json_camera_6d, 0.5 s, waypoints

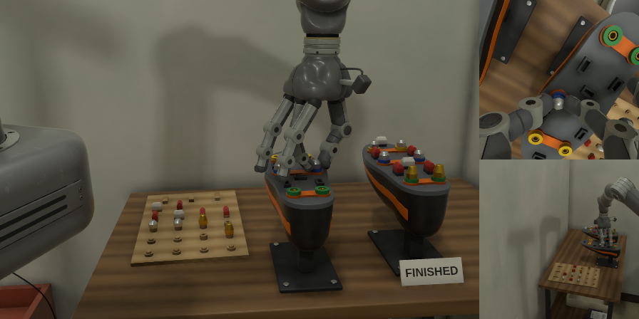R 132 -3 830, -1 96 27, -85 14 -50, 12, tips 0 -20 175, 30 93 177, 0 15 178, -30 93 177. Base. Camera 427, -3 -95 -30
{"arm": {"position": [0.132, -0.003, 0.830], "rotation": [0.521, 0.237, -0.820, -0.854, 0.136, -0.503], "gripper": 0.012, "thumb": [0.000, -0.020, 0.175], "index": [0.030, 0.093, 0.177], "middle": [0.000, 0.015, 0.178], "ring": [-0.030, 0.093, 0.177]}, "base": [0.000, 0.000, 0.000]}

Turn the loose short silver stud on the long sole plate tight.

{"arm": {"position": [0.132, -0.003, 0.830], "rotation": [0.205, 0.283, -0.937, -0.979, 0.046, -0.200], "gripper": 0.000, "thumb": [0.000, 0.003, 0.165], "index": [0.030, 0.094, 0.176], "middle": [0.000, -0.020, 0.159], "ring": [-0.030, 0.094, 0.177]}, "base": [0.000, 0.000, 0.000]}
